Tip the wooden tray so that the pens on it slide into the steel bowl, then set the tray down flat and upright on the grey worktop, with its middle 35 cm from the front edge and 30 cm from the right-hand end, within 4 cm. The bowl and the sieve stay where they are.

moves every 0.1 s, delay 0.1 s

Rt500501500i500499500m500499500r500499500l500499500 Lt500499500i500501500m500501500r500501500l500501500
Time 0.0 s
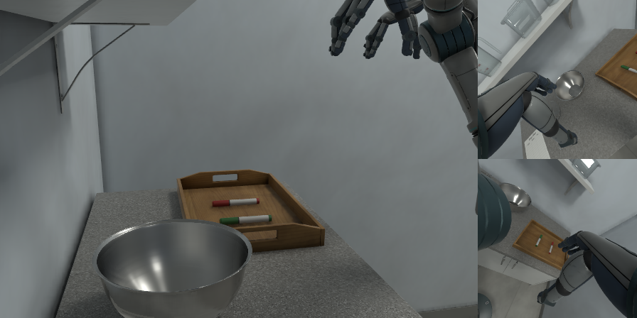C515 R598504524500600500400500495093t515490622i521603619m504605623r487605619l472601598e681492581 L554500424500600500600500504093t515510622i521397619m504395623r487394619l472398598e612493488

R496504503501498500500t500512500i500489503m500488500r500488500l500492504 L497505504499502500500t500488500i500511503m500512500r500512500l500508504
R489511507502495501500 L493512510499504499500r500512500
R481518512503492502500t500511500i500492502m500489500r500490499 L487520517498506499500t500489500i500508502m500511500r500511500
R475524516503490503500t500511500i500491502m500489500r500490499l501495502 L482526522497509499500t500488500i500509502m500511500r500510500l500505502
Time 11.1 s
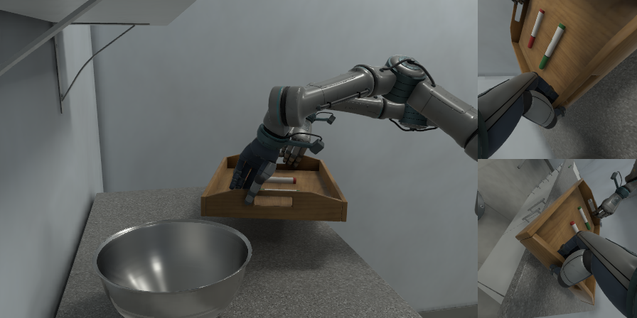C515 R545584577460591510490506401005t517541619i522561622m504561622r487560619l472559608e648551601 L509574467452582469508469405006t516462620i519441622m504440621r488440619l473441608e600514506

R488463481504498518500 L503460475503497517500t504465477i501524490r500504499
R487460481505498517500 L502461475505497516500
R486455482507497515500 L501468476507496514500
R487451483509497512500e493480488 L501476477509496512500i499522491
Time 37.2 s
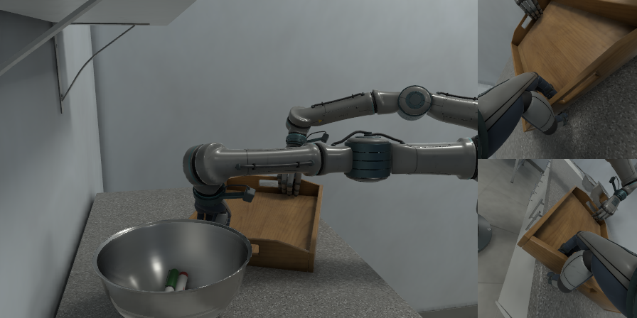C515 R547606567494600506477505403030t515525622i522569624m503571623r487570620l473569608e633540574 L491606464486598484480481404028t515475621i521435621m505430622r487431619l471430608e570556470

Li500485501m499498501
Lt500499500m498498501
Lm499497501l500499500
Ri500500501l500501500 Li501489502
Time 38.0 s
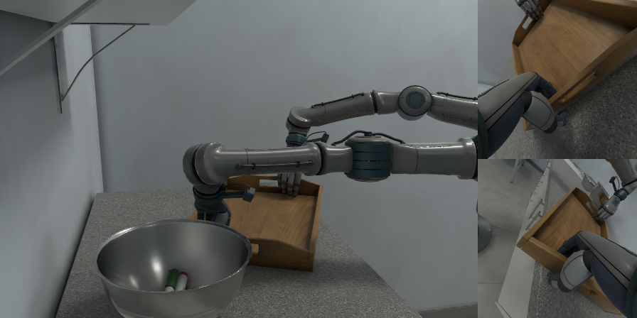C515 R547606566494600506477505403030t515526622i520572622m504569623r487570619l473571607e633540574 L491605464486598484480482404031t515474622i521430623m504427623r488431619l472428608e570556470

R498503500i501497500 Li502489501m500504500
Ri501497501
hold
hold
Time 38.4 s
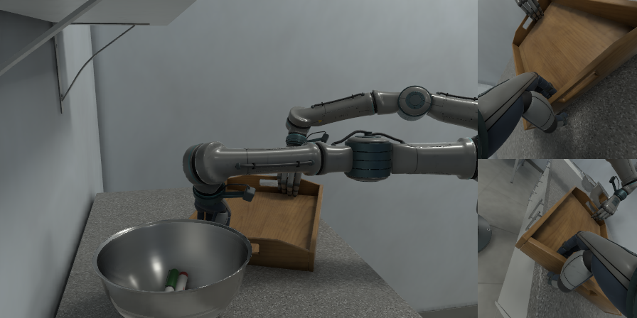C515 R547606566494600506477505403029t515526622i520570623m504569623r487570619l473571608e633540574 L491605464486598485480482404029t515474622i521429623m504431623r488431619l472428608e570555470

Ri501498500
R500496500 L500500499
R503487499 L503490498i501491500
R508476497502500502500i500500499 L510479498500501501500i501495500
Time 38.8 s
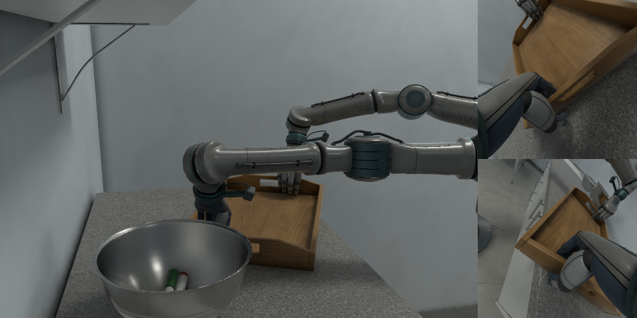C515 R547604566494600506477505403028t515526622i521568623m504569623r487570619l473571608e634537574 L492604464486598484480481404034t515474622i522420624m504431623r488431619l472428608e570555472

R516470494503501505500 L520470496502501503500i499507500
R523470491504501508500i500501500 L531469495504501505500i499510500e511482542
R528475487505501510500e535440493 L539473493505501506500i499509499e516467544
R530482485506502512500e538445489 L547482493506501506500e521458539
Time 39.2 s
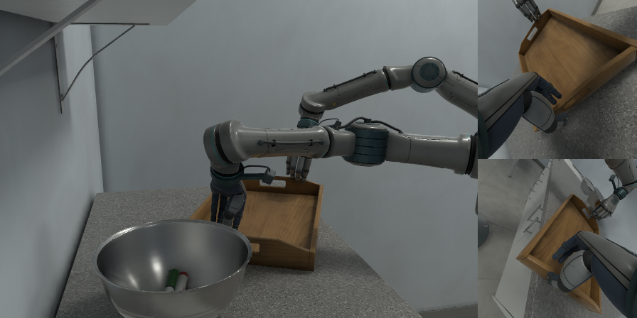C515 R555592563483598513475508404028t515526622i521569623m504569623r487570619l473571608e645513573 L503592462479597489480485403029t515474622i521429624m504431623r488431619l472428608e575547489

R530488484507502513500 L552489492506502506500
R530495481508502514500 L556495492506502507500i500501500
R529499481508502514500 L556499493507502507500
R528504481508503514500 L557504493507503507500e519469510
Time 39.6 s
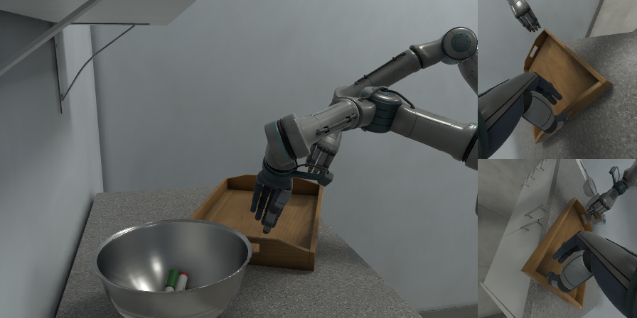C515 R567588556464590525469514406028t515526622i521569623m504569623r487570619l473571608e662496570 L526589459467594499479492403028t515474622i521431623m504431623r488431619l472428608e585530500

R526508480508503515500 L556508493508503507500e517471504
R524513481508502516500 L554513494508502507500e513473497
R522518482509502516500 L551519494508502507500e508476489
R517524486509503515500 L544524496508503508500e501481483
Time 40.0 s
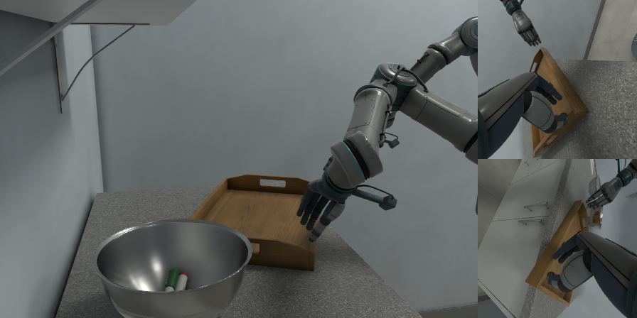C515 R577592548446575537462517409028t515526622i521569623m504569623r487570619l473571608e670493576 L548593457456589511477500403028t515474622i521431623m504431623r488431619l472428608e591519500

R510529489508503514500 L533529497507503508500
R500528493506502512500 L516529499506502506500
R490527497504502510500 L501528501505501504500
R483520502503501506500 L490520504
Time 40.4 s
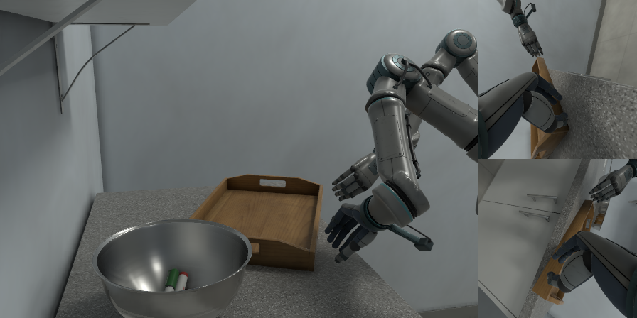C515 R578604545435561546456519412028t515526622i521569623m504569623r487570619l473571608e661504584 L557605456448583520473507404028t515474622i521431623m504431623r488431619l472428608e587517491

R479510507 L487510505
R476502509500498501500 L487502507500499500500
R476499510 L488499507500498500500e500510512
R472499511500498500500r500503501 L486499507500497500500
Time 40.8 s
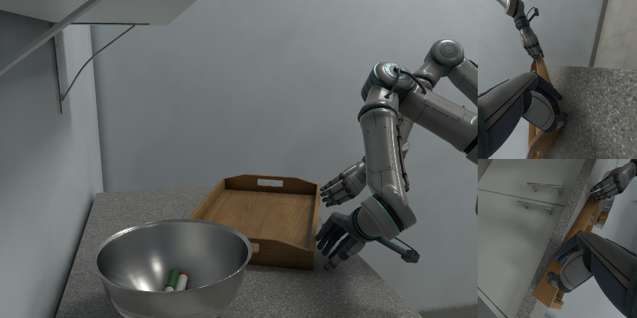C515 R569606548432558545457519412028t515526622i521569623m504569623r488567618l473571608e656509585 L551607459447583520475507404028t515474622i521431623m504431623r488431619l472428608e585522493

R467500511500498499500r500504502 L483500508500497500500
R465501512500498499500r499505502e490513503 L483501508500497500500
R464500513500497500500r499507502 L484501509500497500500
R463500514500497500500 L484500511500496501500
